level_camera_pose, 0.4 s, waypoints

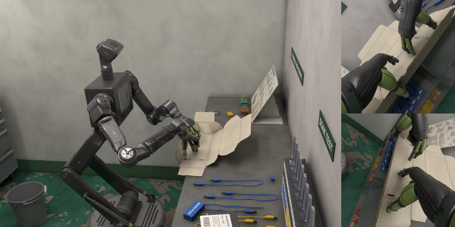R 34 970 1657, 7 99 -15, 48 10 87, 96, tips 15 -12 123, 23 106 124, 6 109 125, -10 40 66, -21 39 60. L 43 951 1810, 22 97 -4, -78 20 59, 95, tips 15 9 124, 24 -102 125, 6 -102 125, -10 -40 66, -21 -39 59. Base. Camera 992, -3 40 92, 100 7 0
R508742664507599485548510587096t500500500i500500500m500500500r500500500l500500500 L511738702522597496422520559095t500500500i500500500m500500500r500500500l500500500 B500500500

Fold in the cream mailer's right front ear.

R508747664501598479547518586096m501501502r499500500 L515741704499599514417491556089t496494501
